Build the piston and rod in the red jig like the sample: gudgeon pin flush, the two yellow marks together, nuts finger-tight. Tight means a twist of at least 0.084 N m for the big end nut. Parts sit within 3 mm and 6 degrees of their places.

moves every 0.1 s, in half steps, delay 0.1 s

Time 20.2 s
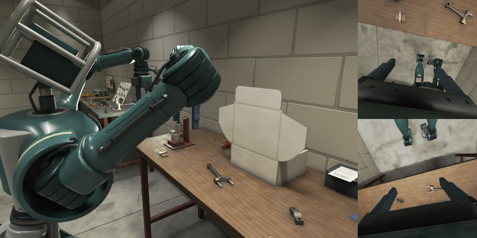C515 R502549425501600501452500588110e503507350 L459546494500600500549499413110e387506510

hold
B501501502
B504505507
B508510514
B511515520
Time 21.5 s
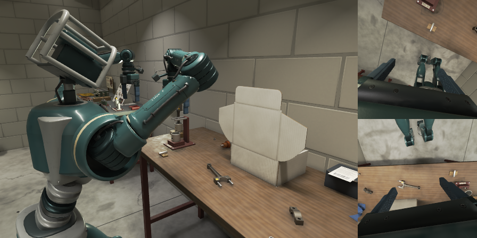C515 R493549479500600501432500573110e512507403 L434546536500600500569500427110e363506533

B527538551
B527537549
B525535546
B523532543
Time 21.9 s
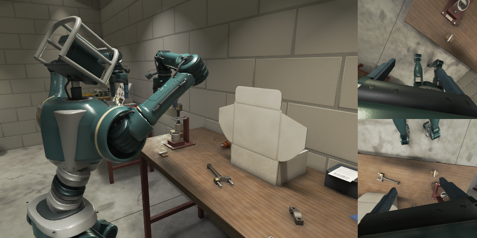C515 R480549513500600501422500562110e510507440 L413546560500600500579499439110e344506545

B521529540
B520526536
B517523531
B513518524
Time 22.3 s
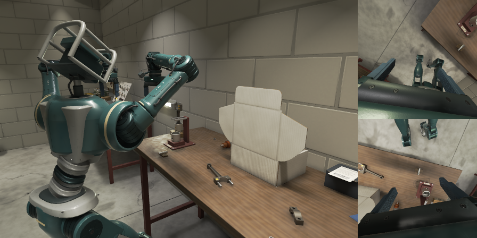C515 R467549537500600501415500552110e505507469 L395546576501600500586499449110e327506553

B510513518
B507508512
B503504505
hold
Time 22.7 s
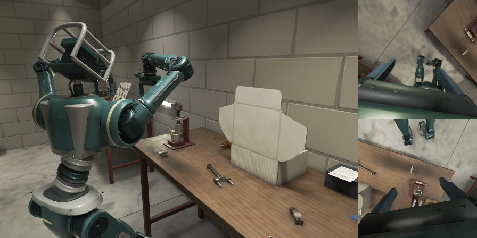C515 R461549546500600501412500548110e502507483 L387546581501600500588499453110e318506556

hold
hold
hold
hold
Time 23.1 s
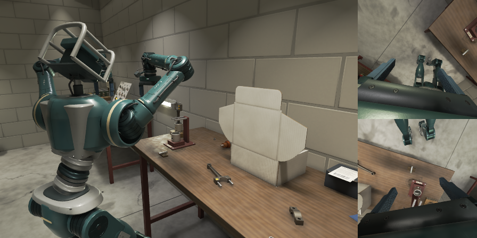C515 R461549546500600501412500548110e501507483 L387546581500600500588500453110e318506556

hold
R515504479502518501486
R533508457503540502500
R548514441505564504500
R554518433506584505500e541506409
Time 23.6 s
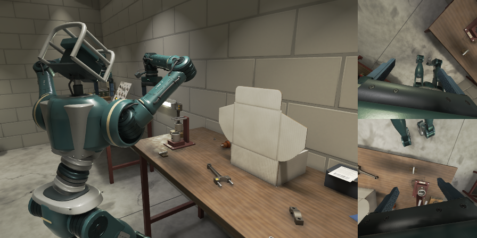C515 R465550541500600502420498560096e505507478 L387546581500600500588499453110e318506556

R555520431505592506500e537510401
R556522432506594509500e534520401
R558524433506594509500e532530400
R560526430505594511500e530542401
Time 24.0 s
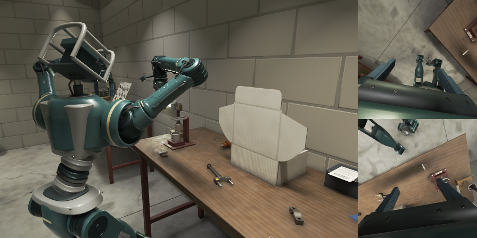C515 R477554527498600509475491597096e514510457 L387546581500600500588499453110e318506556

R561530428503594512500e532566405
R564532428502594514500e531588409
R567534427503594517500
R567534427503592517500
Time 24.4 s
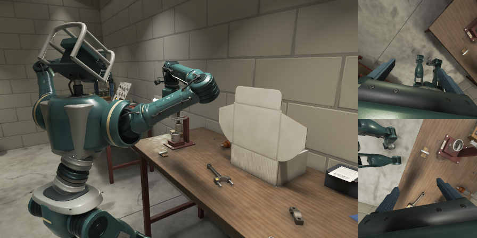C515 R490561511496599515546488588096e521524435 L387546581500600500588499453110e318507556

R567536427502592518500
R565536431500592520500
R566538432499592522500
R568538433499592522500e471600445
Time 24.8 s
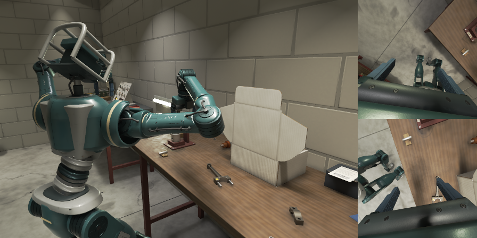C515 R505569495493597522593498537096e521549417 L387546581500600500588499453110e318507556

R566540436500592524500e461580445
R563540440500590524500e453552439
R561540443499590526500e450524439
R557542448499590529500e448504438
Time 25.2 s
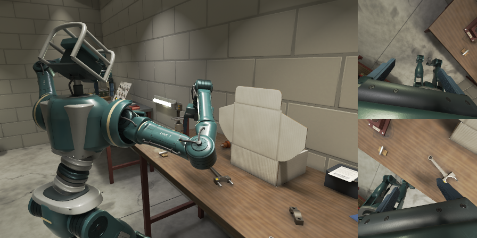C515 R519578481492596528594517469096e513567405 L387546581500600500588499453110e318506556

R557542452498590530500
R553540457498590530500
R547538462499588532500
R542540466498586533500e476512482
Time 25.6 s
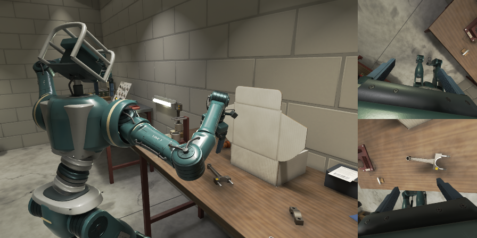C515 R532587470490594534546534418096e503569394 L387546581500600500588499453110e318507556

R538540471496586536500e482510487
R535538479498586538500e485506489
R529538484496586539500e487504491
R525536489496584539500e492500494
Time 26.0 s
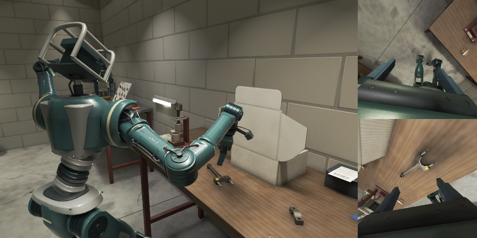C515 R540596464489591540476536410096e498571390 L387546581500600500588499453110e318507556

R521536495495584541500e495500496
R514538501496584544500e495500496
R509546511495576541500e498500499
R502552521496566536500
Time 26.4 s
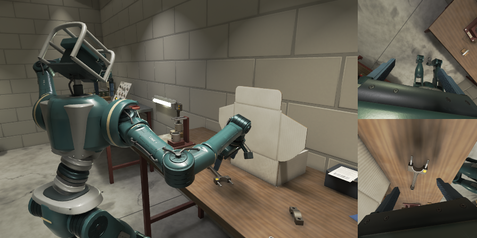C515 R545604463487588545418517444096e497571389 L387546581500600500588500453110e318506556

R498550520496540522500
R495544514500514507500
R497526508500502500500
hold
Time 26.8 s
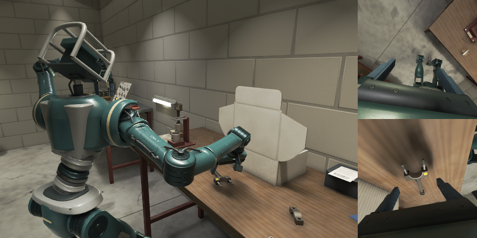C515 R545615467486586548404500473096e497570389 L387546581500600500588500453110e318506556

R500500500
hold
hold
R499516502
R498532503e499510502
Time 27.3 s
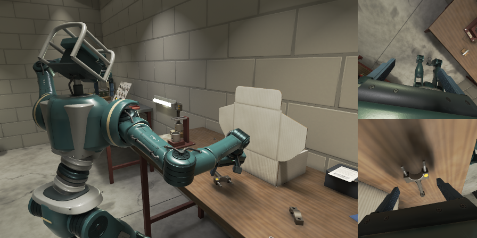C515 R545616467486587548404500473096e497570389 L387546581500600500588500453110e318506556

R498536503
R498532503
R498528503
R498524503
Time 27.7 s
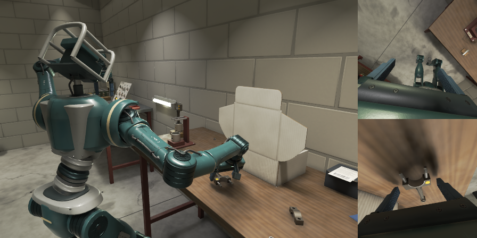C515 R544623468486587548404500473096e497571390 L387546581500600500588499453110e318506556

R500512503
hold
R500500500
R500500500500500500460
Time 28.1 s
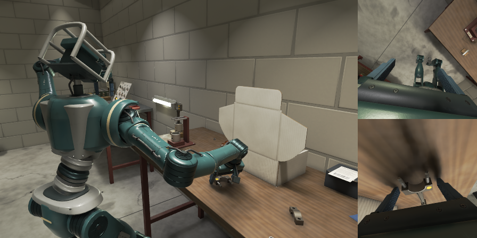C515 R544626468486587548404500473096e498571390 L387546581500600500588500453110e318506556

hold
hold
hold
hold
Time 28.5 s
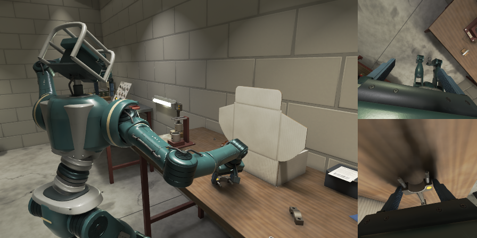C515 R544626468486587548404500473073e498571390 L387546581500600500588500453110e318506556

hold
hold
hold
R500476500
R500452503e498500499
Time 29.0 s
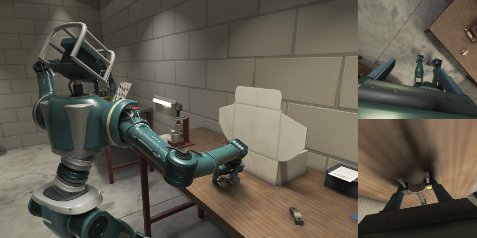C515 R544626468486587548404500473070e498571390 L387546581500600500588500453110e318506556

R502434511502498497500e503500502
R506420519503494492500e510496507
R505408541506486482500e519490514
R500402562507478470500e526488519
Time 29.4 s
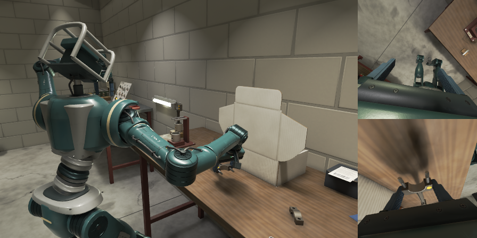C515 R545610471489587548405505470070e498571390 L387546581500600500588500453110e318506556

R489406573506472460500e530488524
R480412582507468456500e533484529
R471420588506468455500e537480534
R462426591503468455500
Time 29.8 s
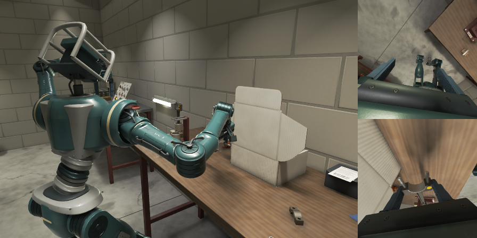C515 R542591488505586551420534451070e505567396 L387546581500600500588500453110e318506556

R455434590499470457500
R450442590498470459500
R443446592498472459500
R439450592495474459500
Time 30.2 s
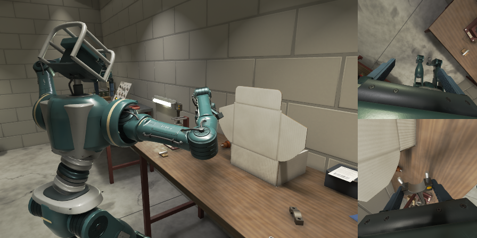C515 R532577508522583552448555435070e515559407 L387546581500600500588500453110e318506556

R435456591492474460500
R431460589492474460500
R428466586489474460500e521426618
R424468588488474459500e507422631
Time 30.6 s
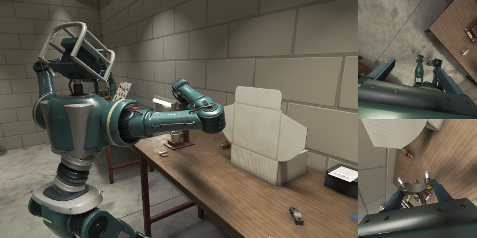C515 R517568528537577552480561424070e525546429 L387546581500600500588500453110e318506556

R425472587486476458500e491428639
R422478587482476457500e475432645
R422482584480476456500e453434644
R419486585477474454500e435440641
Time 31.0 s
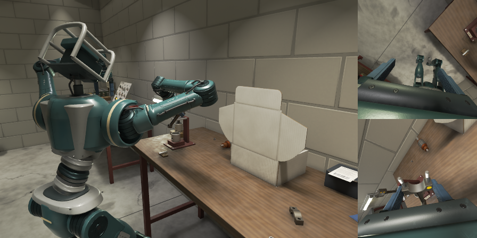C515 R500563547552569550514551415070e523529460 L387546581500600500588500453110e318506556

R419492585471474447500e419450636
R426502585467474444500e401462631
R452516584466476448500e408482607
R483524579470482456500e428500579
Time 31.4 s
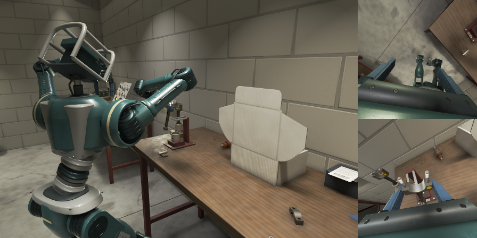C515 R484562566568556546545518412070e505518490 L387546581500600500588500453110e318506556

R512524555483490476500e465510541
R528516533494496491500
R525504513
hold
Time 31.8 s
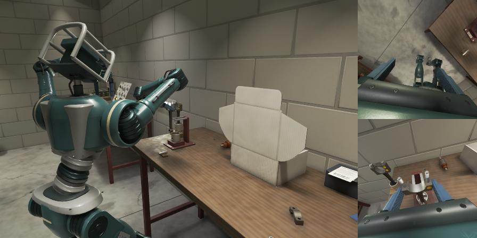C515 R487567577575550544551500414070e496519501 L387546581500600500588500453110e318507556

hold
hold
hold
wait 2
R515502511
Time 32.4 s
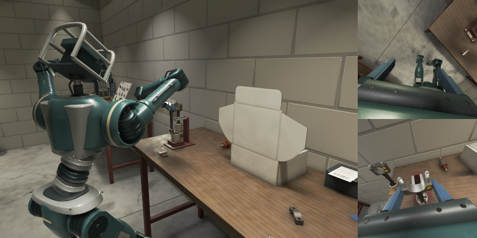C515 R487567577574550545552500414070e497519501 L387546581500600500588500453110e318507556

R528504523502500501500
R530512524
R521516515
R511520508501498498500
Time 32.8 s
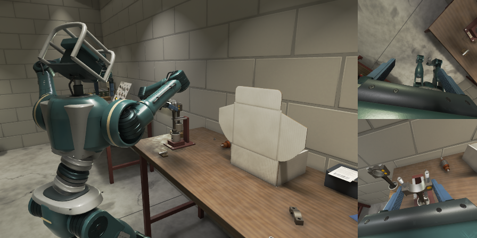C515 R492568581574550545551501414070e498521501 L387546581500600500588500453110e318507556

R503524502
R500524500
R497522500
R497514500
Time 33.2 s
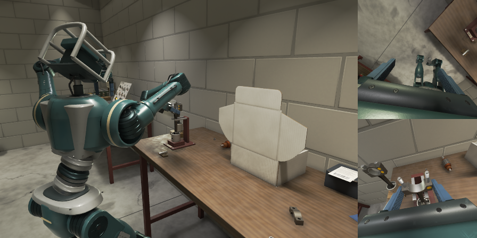C515 R494574582574550545552501415070e499524502 L387546581500600500588500453110e318507556

hold
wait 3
R501496498
hold
hold
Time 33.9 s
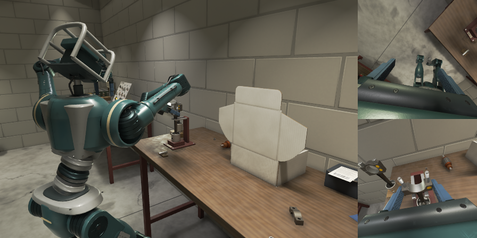C515 R493576582574550545552501415070e499525503 L387546581500600500588500453110e318507556

hold
R498508499
R498520499
R499526502
R499522502
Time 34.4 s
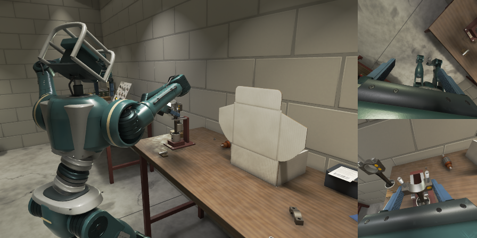C515 R493578582574550545552501415070e499526503 L387546581500600500588500453110e318507556

R498512499
hold
hold
R498502499
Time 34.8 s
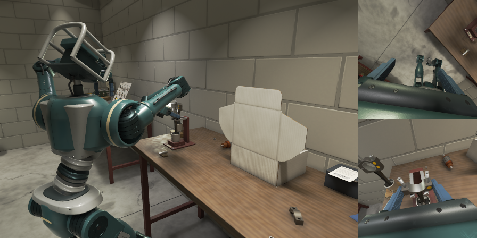C515 R493580582574548546552501415070e499528504 L387546581500600500588500453110e318506556

R498498499
R498496499
R498498499
R498502499
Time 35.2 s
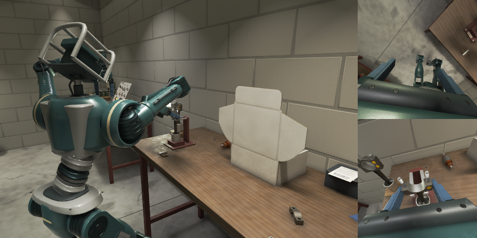C515 R493580582574550545552501415070e499528504 L387546581500600500588499453110e318507556

R500504500
R500502500
hold
hold
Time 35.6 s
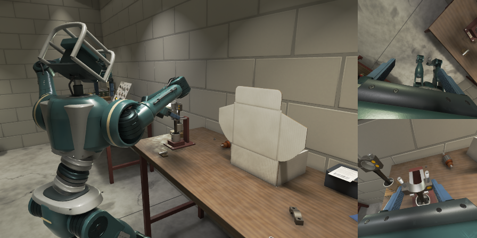C515 R493581582574550546552501415070e499528504 L387546581500600500588500453110e318507556

hold
R500502500500500500526
hold
hold
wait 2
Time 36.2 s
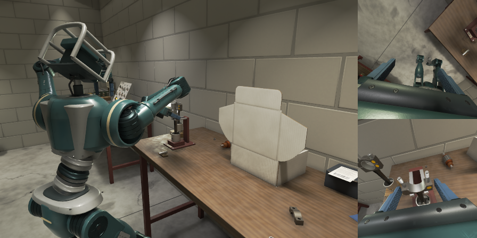C515 R493581582574550546552501415088e499528504 L387546581500600500588500453110e318506556

hold
R497498498
R481486489e493484500
R465474480500500500460e488476499
